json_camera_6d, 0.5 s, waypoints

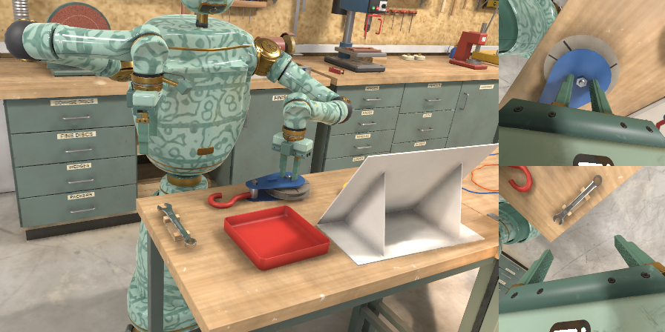R -231 -62 1047, -7 92 40, 3 40 -92, 110. L 120 26 1383, -8 92 39, 84 27 -47, 30. Base. Camera 622, 8 -91 -40
{"right": {"position": [-0.231, -0.062, 1.047], "rotation": [0.997, 0.057, 0.056, 0.029, 0.398, -0.917], "gripper": 0.110}, "left": {"position": [0.120, 0.026, 1.383], "rotation": [0.533, -0.294, 0.793, 0.842, 0.270, -0.466], "gripper": 0.030}, "base": [0.000, 0.000, 0.000]}

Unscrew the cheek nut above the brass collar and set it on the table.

{"right": {"position": [-0.231, -0.062, 1.047], "rotation": [0.997, 0.057, 0.056, 0.029, 0.398, -0.917], "gripper": 0.110}, "left": {"position": [0.120, 0.027, 1.383], "rotation": [0.479, -0.311, 0.821, 0.874, 0.252, -0.415], "gripper": 0.000}, "base": [0.000, 0.000, 0.000]}
